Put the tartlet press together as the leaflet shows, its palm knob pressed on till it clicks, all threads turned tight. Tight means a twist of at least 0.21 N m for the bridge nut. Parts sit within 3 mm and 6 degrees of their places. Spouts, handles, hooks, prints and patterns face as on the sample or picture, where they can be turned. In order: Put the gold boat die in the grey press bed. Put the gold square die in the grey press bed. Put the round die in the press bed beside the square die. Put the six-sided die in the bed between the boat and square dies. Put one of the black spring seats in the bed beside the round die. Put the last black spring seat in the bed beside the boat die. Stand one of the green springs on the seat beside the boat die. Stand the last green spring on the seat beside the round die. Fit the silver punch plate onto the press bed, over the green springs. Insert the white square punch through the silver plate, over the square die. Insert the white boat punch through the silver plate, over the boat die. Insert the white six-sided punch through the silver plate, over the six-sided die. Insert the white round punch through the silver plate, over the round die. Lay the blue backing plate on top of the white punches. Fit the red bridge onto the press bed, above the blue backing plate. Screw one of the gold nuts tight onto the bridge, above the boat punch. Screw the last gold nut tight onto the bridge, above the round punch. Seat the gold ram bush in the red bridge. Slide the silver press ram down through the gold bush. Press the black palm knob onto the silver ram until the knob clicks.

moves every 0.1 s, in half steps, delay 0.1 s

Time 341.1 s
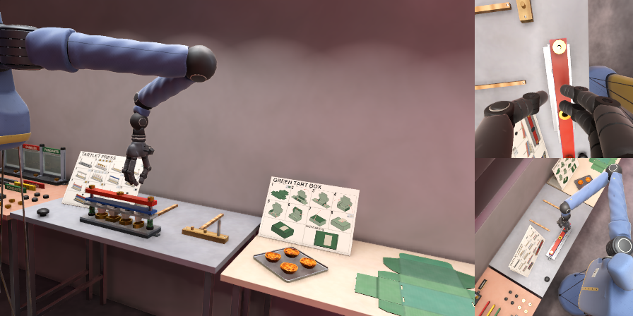C510 R399598622499600501447500415021t500478677i515520678m485521678e464473549

R604504480
R603502479
R604502477503500499500
R605502478
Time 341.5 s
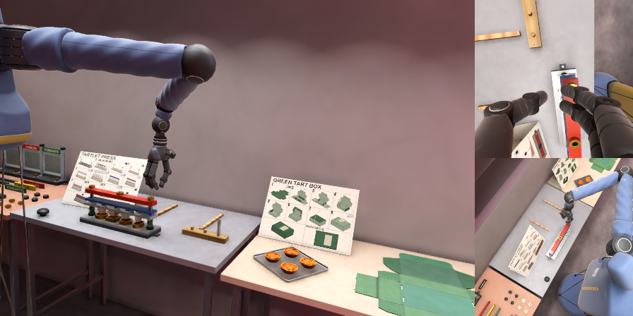C510 R423600618498600501447500415021t500477677i515521678m485521678e464475528

R605502478
R603504479
R603502479500500500500
R604502480e492508465
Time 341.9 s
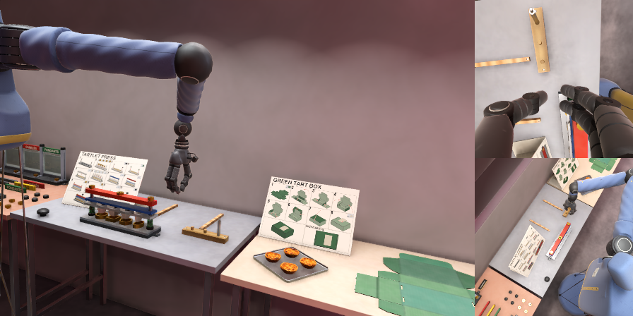C510 R447601613498600502447500415021t500477677i515521678m485521678e463476513

R605502478e493508473
R603502479501502498500e495506481
R603502479e496502491
R603508479501500498500e499500502
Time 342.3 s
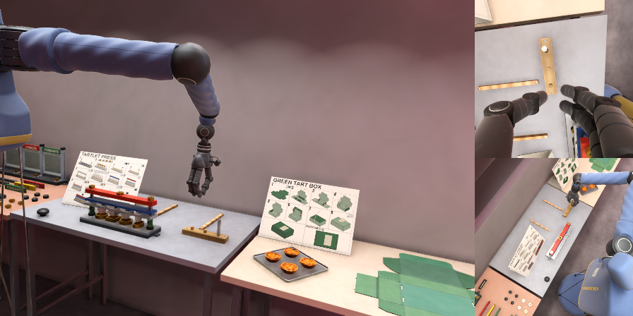C510 R471602608497600502446500416021t500477677i515521678m485521678e462477507

R597518480e502498513
R574542485501500498500e505500526
R544564489
R519560495
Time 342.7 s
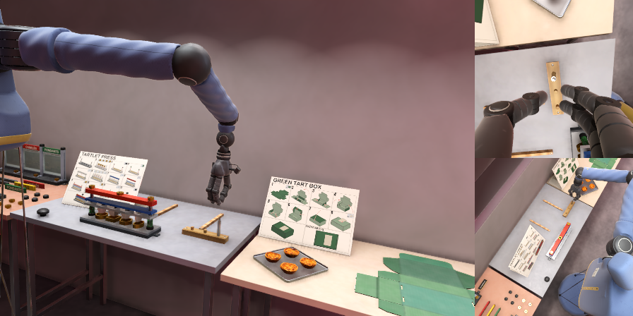C510 R489608605496600502447500415021t500477677i515521678m485521678e462477509

R502544497
R495520497
R494504499
R496496500
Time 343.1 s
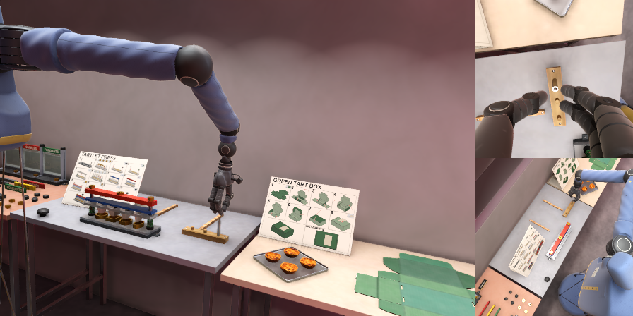C510 R492618604497600502447500416021t500477677i515521678m485521678e463477513

hold
R497500501
R498518503
R497538505
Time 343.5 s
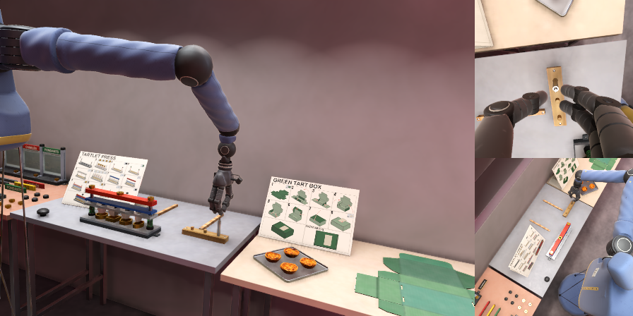C510 R492619605497600502446501416021t500477677i515521678m485521678e463477513

R496548502
R497546501
R497536498
R498524496
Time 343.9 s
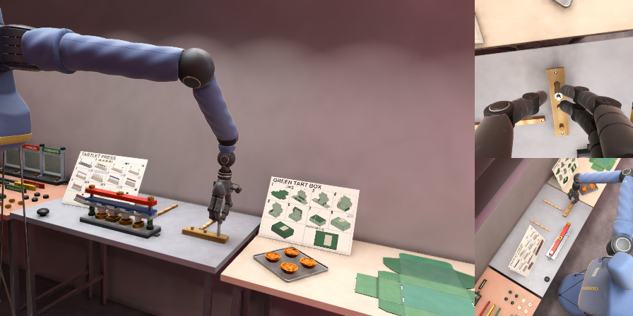C510 R492629606497600502447500415021t500477677i515521678m485521678e464478520

hold
R497498498
hold
R498498499
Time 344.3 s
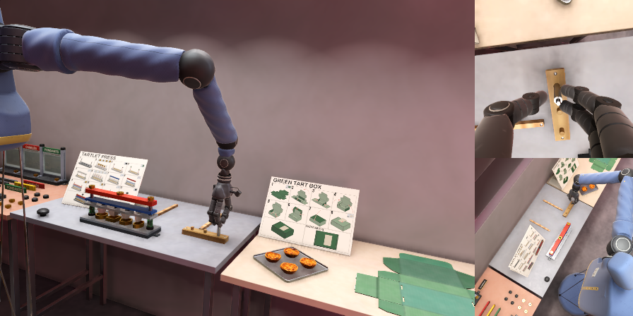C510 R492632606497600502447500415021t500477677i515521678m485521678e464479522

Rt500504500i500496500m500496500
Rt500505500i500495500m500495500
Rt500505500m500495500
Rt500505500i500495500m500495500
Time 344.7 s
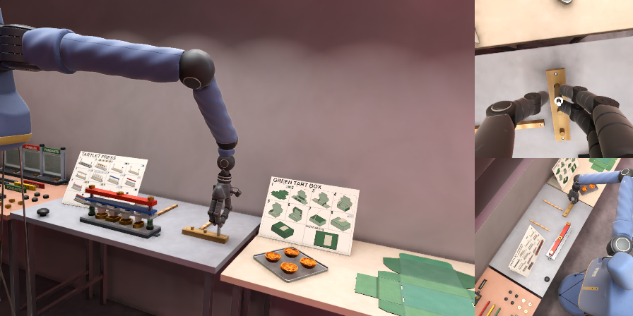C510 R492633606497600502447500415014t500481677i515517678m485518678e464479522

Rt500505500i500495500m500495500
Rt500505500i500495500m500495500
Rt500505500i500495500m500494500
Rt500505500i500495500m500494500
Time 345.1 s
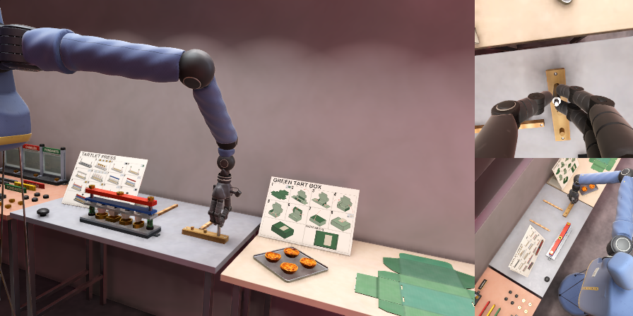C510 R492633606497600502447501415005t500486677i515513678m485513678e464479522

Rt500501499i500499499m500499499
Rt500502498i500498498m500498498
hold
Rt500505499i500496499m500496499
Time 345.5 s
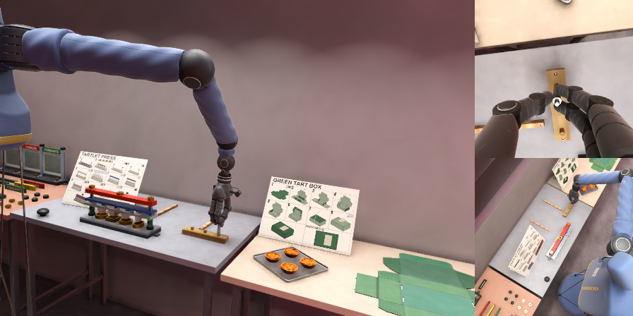C510 R492633606497600502447500415001t500488676i515511678m485511678e464479522

hold
hold
hold
R497474498
R496452500
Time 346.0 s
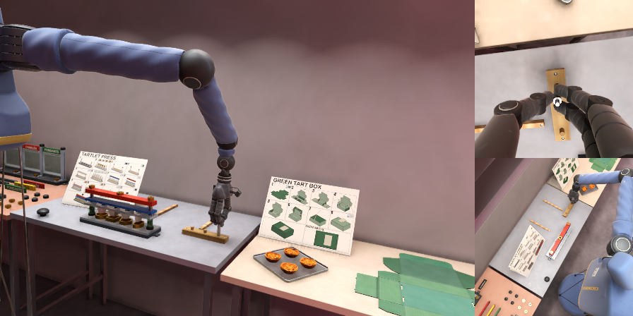C510 R492633606497600502447501415000t500489677i515510678m485510678e464479522

R490436501
R478426501
R452426507
R427428513
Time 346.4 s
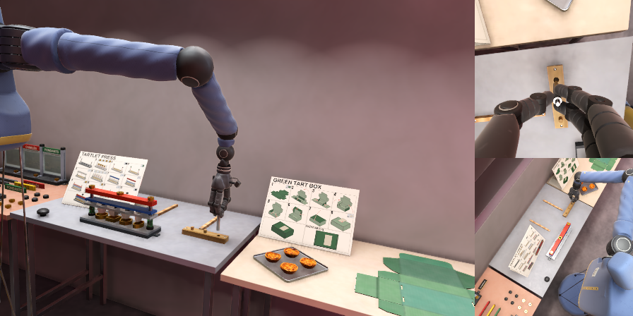C510 R491622606498600503446501416000t500489677i515510678m485510679e463477514

R415430515
R412430516
R409436516
R405442516
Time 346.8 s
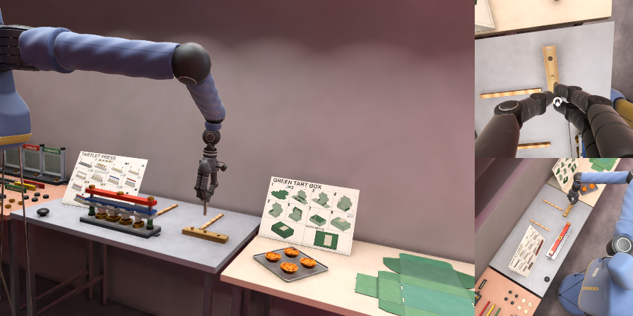C510 R473605609498600503447502416000t500489677i515510678m485510679e462476508

R402450517
R399456518
R395464517
R394470519
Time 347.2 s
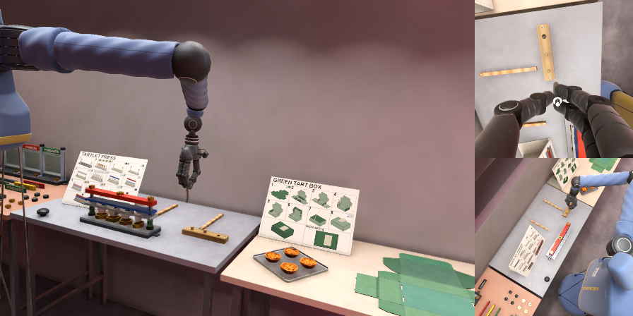C510 R452594613498600503446501416000t500489677i515510678m485510679e462476509

R392474518
R392478518
R391482520
R391484520
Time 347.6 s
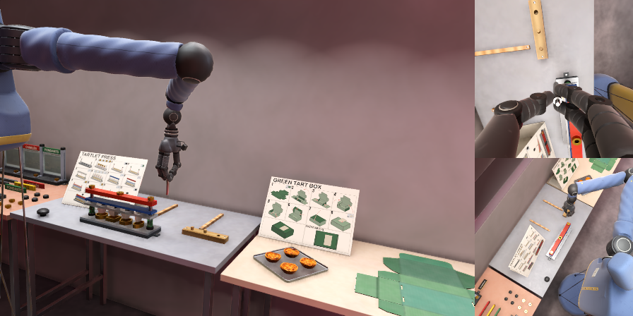C510 R429589617498600503446501416000t500489677i515510678m485510679e463475517

R392486518
R392486518
R391484520
R390486517
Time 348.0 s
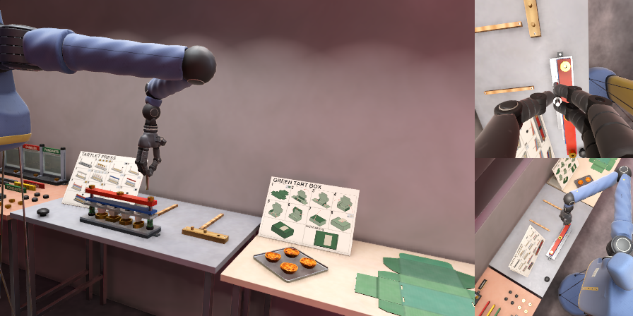C510 R406586622498600503446501416000t500489677i515510678m485510679e465476533

R392486518
R394488519
R402498517e484462611
R416510513e480462602
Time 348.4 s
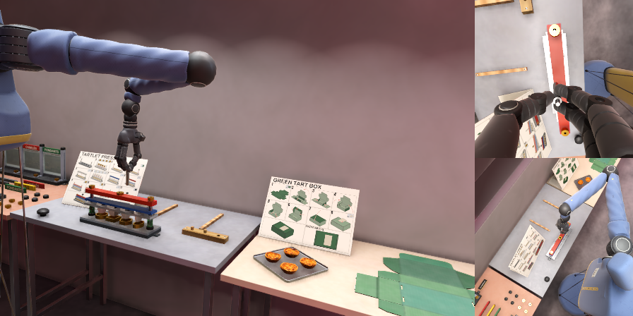C510 R382584626498600503446501416000t500489677i515510678m485510679e463477557

R445524507e488486560
R479534500
R499518497
hold
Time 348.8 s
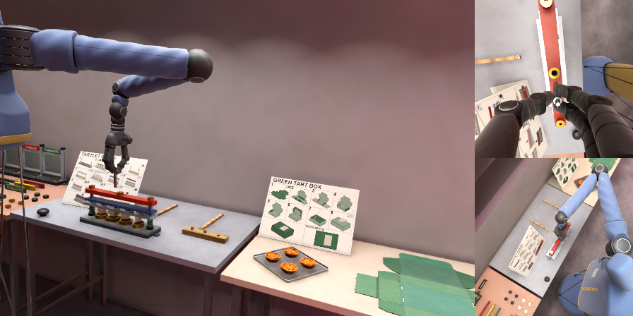C510 R370589628498600502446500416000t500489677i515510678m485510679e460473573

R499498497
hold
R496496500
hold
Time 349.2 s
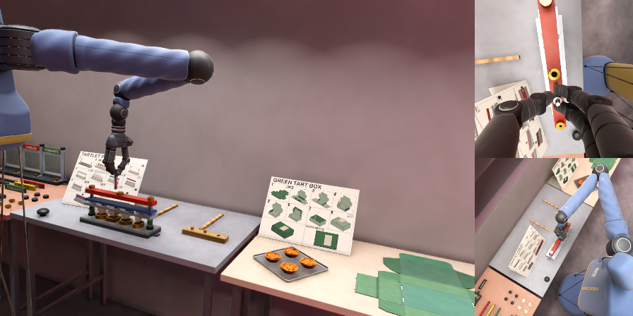C510 R371590628497600502447500416000t500489677i515510678m485510679e460474573

R497496498
R497496498
hold
hold
R514498492
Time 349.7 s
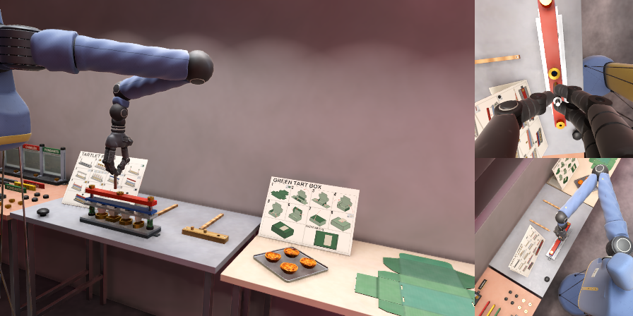C510 R371590628497600502446500416000t500489677i515510678m485510679e460474573

R527500486
R527504486
R518506490
R507506495
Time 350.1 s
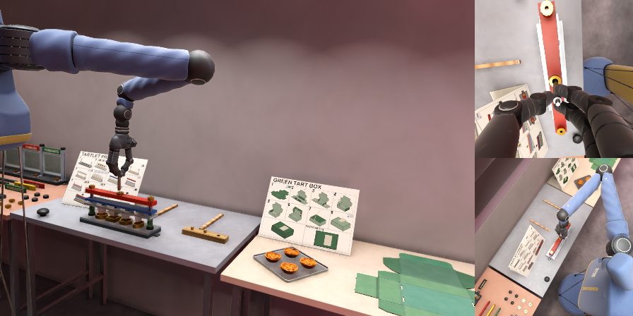C510 R376591626497600502446500416000t500489677i515510678m485510679e461474566

R498506499
R496506500
R497504498
R498504496
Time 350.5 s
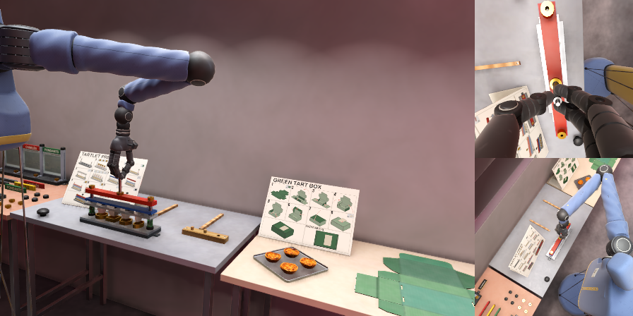C510 R377593626497600502446500416000t500489677i515510678m485510679e462475565

R498504496
R497502498
hold
hold
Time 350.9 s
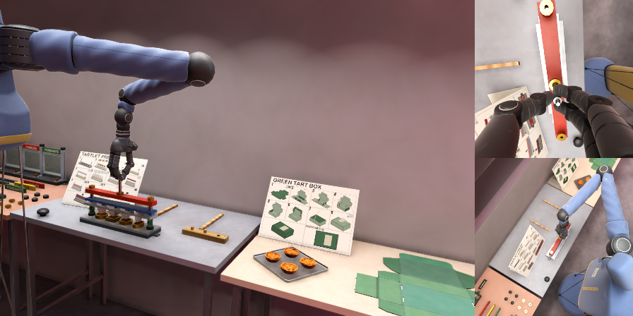C510 R377594626497600502446500416000t500489677i515510678m485510679e462476565

hold
hold
hold
hold
R498506499
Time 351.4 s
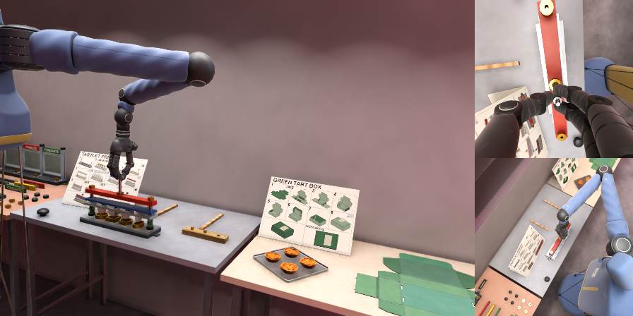C510 R377594626497600502446500416000t500489677i515510678m485510679e462476565

R499518502
R499526502
R497528501
R497528498
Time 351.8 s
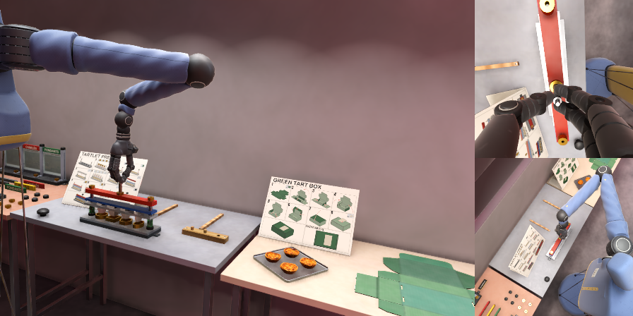C510 R377598626497600502446500416000t500489677i515510678m485510679e461478566

R497526498
R497520498e499506497
R497512498e499500497
hold
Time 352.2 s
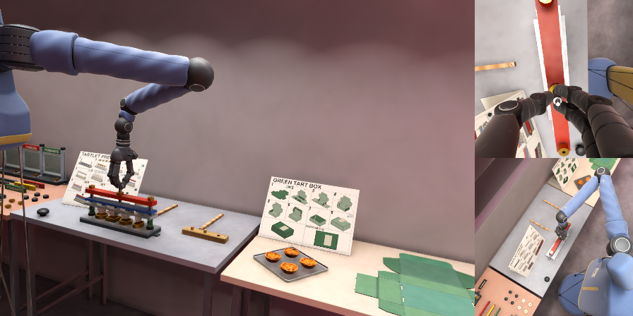C510 R377604626497600502446500416000t500489677i515510678m485510679e461480567

hold
hold
R497498498t500500499i500500499m500500499
R497500498t500487501i500513501m500512501
R498498499t500475500i500521500m500521500
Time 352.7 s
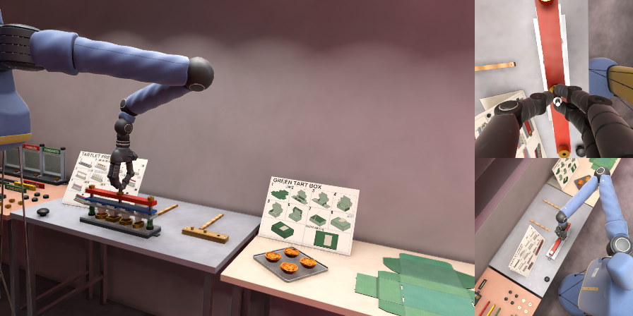C510 R377606626497600502446500416000t500489677i515510678m485510678e461480567

R498492499t500471500i500528500m500527500
R497472498i500522500m500522499
R494452499i500513500
R486436501
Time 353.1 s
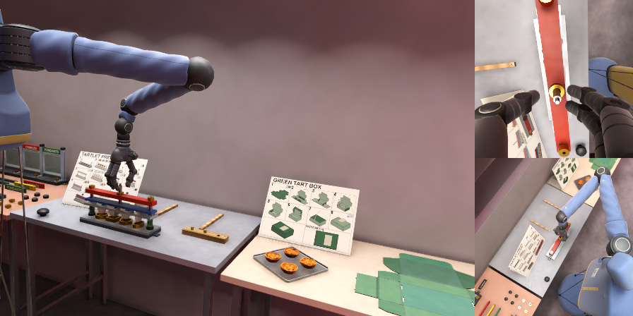C510 R377604626497600502446500416052t500461677i515536678m485535678e461480567

R472432504m500502500
R439462509e483488560
R409498514e468502611
R396516520499500497500
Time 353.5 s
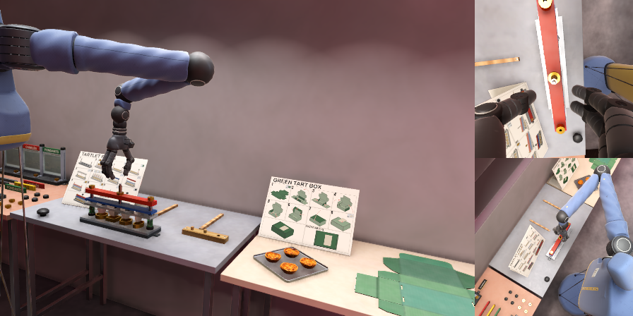C510 R370592627497600503446501416061t500458677i515541678m485541678e460475573

R397516518
R397516514498500499500
R396518511
R396518511e429524609
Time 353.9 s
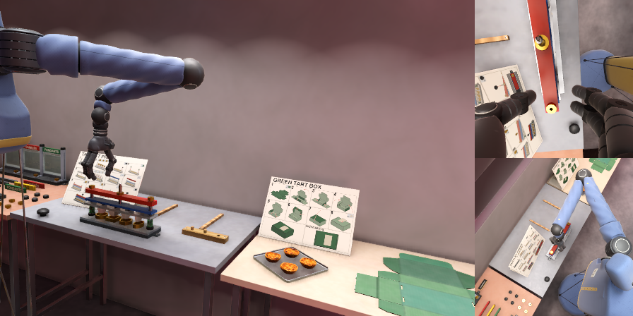C510 R348596631499600502446501416061t500458677i515541678m485541678e447479604

R397518514e423520603
R396518516500500500500
R397520514
R398516517
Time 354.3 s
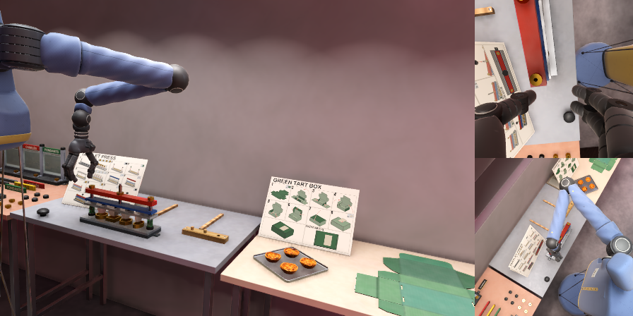C510 R328600634499600502446501416061t500458677i515541678m485541678e427484631

R398516517500498500500
R397516514e404522573
R397518514500500500500e400514569
R401524514e394492566
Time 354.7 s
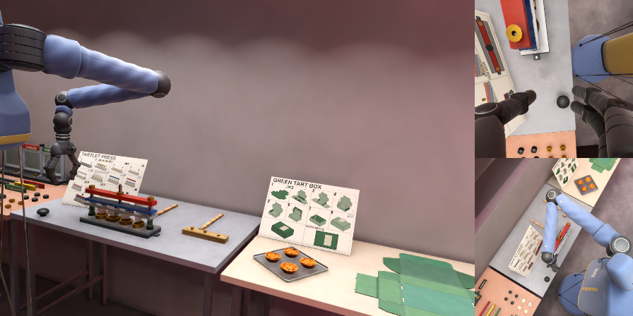C510 R303605639499600501447500415061t500458677i515541678m485541678e404490650

R409534514500500500500e399492557
R426552512e409494544
R443574506500500500500e430522529
R468584502e464552507
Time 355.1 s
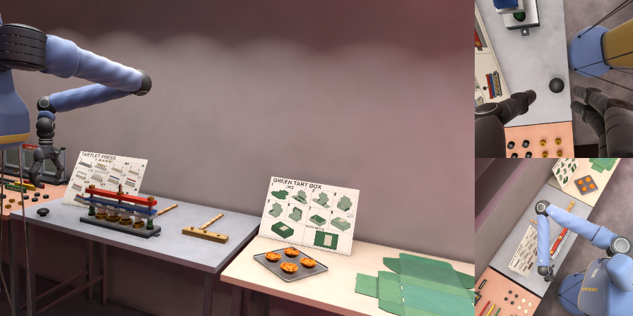C510 R283614642500600500447500415061t500458677i515541678m485541678e380489664

R491586499
R501566498e520572477
R502544497e522558478
R499522497
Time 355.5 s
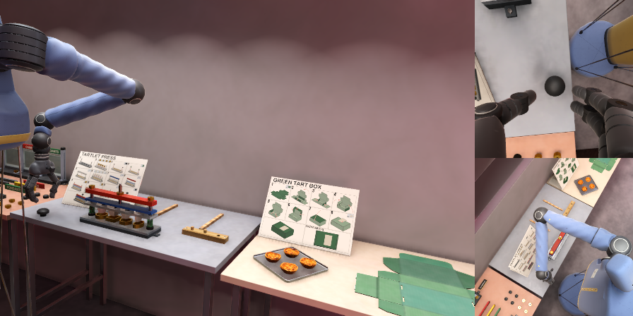C510 R279632643501600500447500415061t500458677i515541678m485541678e375502664

R496506500
hold
hold
R499498497
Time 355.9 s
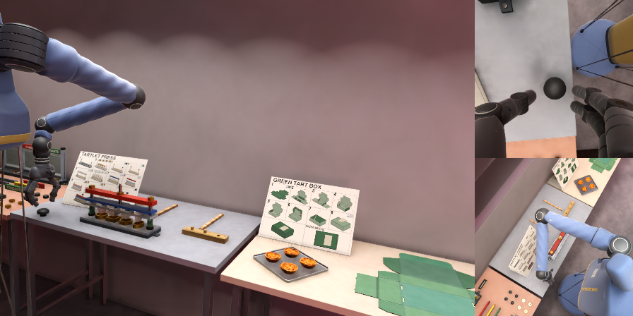C510 R279635643500600500447500415061t500458677i515541678m485541678e375506663

hold
R499500497
R502500497
hold
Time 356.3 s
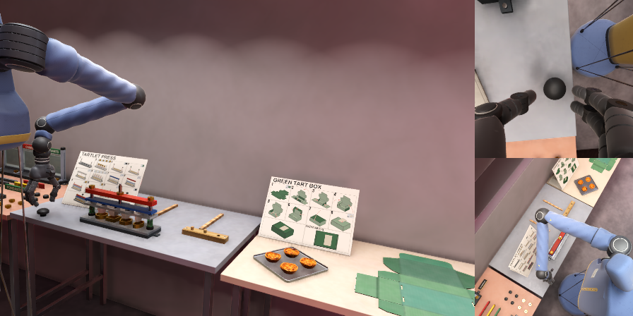C510 R280635642500600500447500415061t500458677i515541678m485541678e376506663

hold
hold
R496514500
R496532502
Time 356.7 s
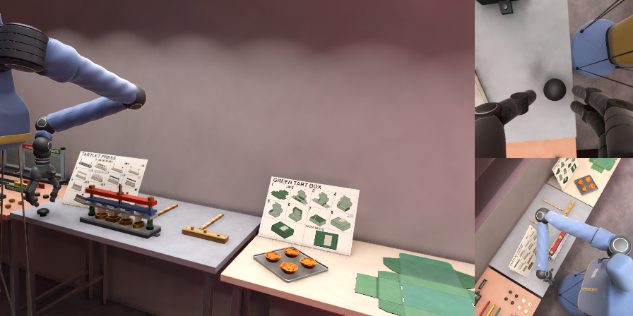C510 R280635642500600500447500415061t500458677i515541678m485541678e376506662

R496540502
R497538501
R497530498
R498518499
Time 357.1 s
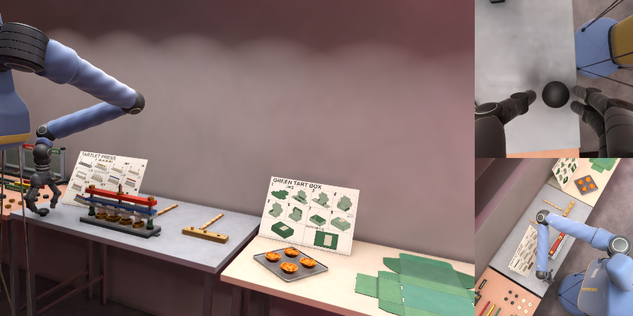C510 R280644643500600500447500415061t500458677i515541678m485541678e375512661

R498508499
hold
hold
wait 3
R496498500
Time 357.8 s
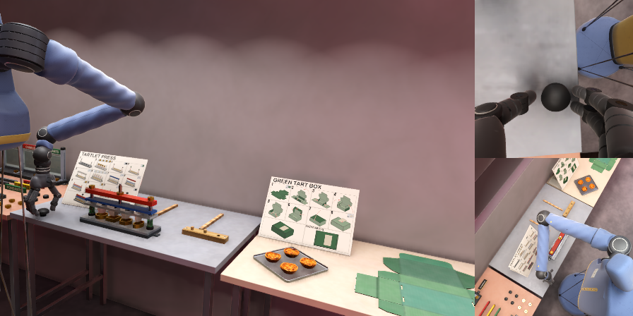C510 R280646643500600500447500415061t500458677i515541678m485541678e375515660

hold
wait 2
Rt500505500i500495500m500495500
hold
Rt500505500i500495500m500495500
